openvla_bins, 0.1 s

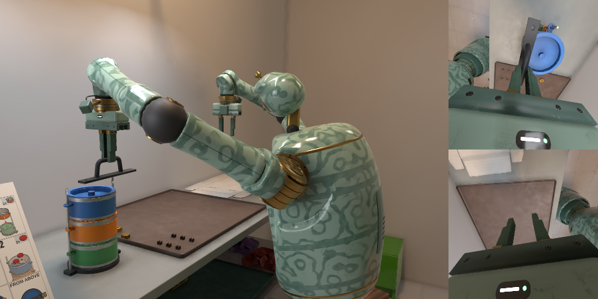R 11 -68 1573, -1 99 14, 94 5 -34, 36. L -301 20 995, -1 99 13, -87 -7 49, 10. Base. Camera 462, 1 -99 -14

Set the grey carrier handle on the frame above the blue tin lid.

128 128 128 128 128 128 83 116 127 131 128 128 128 1 128 128 128
